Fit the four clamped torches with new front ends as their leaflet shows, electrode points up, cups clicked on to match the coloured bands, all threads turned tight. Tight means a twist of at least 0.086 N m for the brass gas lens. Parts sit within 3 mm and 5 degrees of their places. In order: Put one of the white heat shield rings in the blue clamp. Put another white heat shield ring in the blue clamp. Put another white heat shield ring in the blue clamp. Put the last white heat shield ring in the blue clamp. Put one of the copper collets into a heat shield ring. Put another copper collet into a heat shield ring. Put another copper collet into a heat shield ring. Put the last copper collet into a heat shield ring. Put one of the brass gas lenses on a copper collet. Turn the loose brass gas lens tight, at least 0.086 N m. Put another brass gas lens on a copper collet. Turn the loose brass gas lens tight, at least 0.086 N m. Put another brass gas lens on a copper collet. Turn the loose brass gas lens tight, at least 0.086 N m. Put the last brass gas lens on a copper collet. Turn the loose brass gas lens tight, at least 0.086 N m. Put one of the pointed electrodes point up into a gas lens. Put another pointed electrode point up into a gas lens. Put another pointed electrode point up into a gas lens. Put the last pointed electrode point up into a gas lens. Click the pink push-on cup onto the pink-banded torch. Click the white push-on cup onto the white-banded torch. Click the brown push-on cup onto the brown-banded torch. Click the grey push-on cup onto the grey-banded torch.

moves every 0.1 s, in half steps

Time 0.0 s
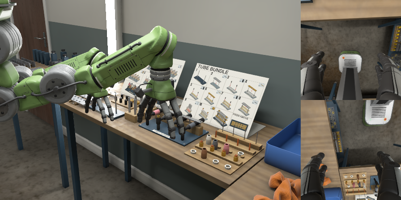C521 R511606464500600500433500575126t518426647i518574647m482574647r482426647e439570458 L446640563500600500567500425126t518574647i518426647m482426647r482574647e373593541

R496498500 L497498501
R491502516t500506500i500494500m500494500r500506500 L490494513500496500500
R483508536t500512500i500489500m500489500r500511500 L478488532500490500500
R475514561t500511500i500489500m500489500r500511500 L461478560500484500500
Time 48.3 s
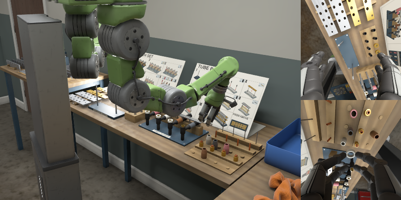C521 R562641550476596517444501417021t518482646i518518646m482514645r482486645e518598493 L439619666500600500592500540126t518574647i518426647m482426647r482574647e438581592

R454496531501578503500
R456496532502578501500
R457496530502578501500
R456498527500578500500
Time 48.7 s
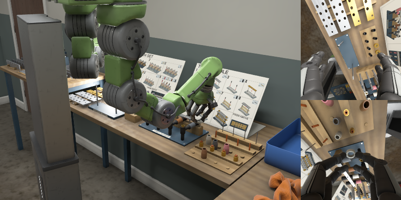C521 R553640557488596527409501459021t518482646i518518646m482514645r482486645e509608490 L439619666500600500592500540126t518574647i518426647m482426647r482574647e438581592

R457498526500578500500
R458498524502578501500
R464496521502578501500
R472498516502574501500
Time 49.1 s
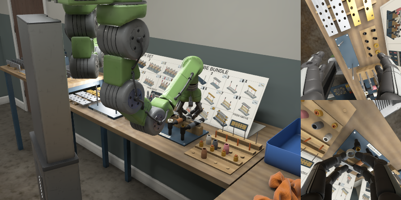C521 R546640562502595530400501506021t518482646i518518646m482514645r482486645e501613488 L439619666500600500592500540126t518574647i518426647m482426647r482574647e438581592

R477508512502552501500
R479518508501526503500
R486516504
R493508500500502500500
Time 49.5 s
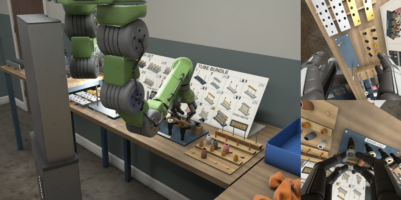C521 R541643565511596528407500536021t518482646i518518646m482514645r482486645e498614488 L439620666500600500592500540126t518574647i518426647m482426647r482574647e438581592

hold
R498500499
hold
hold
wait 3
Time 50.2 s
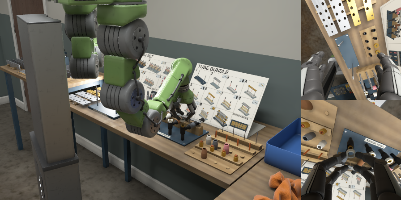C521 R541643565511596528407500536021t518482646i518518646m482514645r482486645e498615488 L439620666500600500592500540126t518574647i518426647m482426647r482574647e438581592

R500514496
R500526496
R500528496497502501500
R501516498
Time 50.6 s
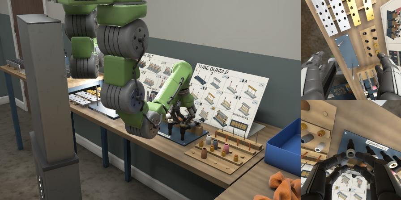C521 R541648565511596526407500537021t518482646i518518646m482514645r482486645e497615487 L439619666500600500592500540126t518574647i518426647m482426647r482574647e438581592

R499512497500500500500
R499510497
R499506497
hold
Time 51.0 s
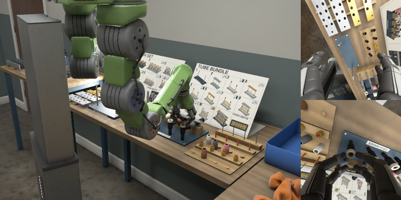C521 R542649565511596527407500537021t518482646i518518646m482514645r482486645e497616487 L439619666500600500592500540126t518574647i518426647m482426647r482574647e438581592

hold
Rt500502500i500498500
Rt500501500i500499500
Rt500499500i500501500m500501500r500499500
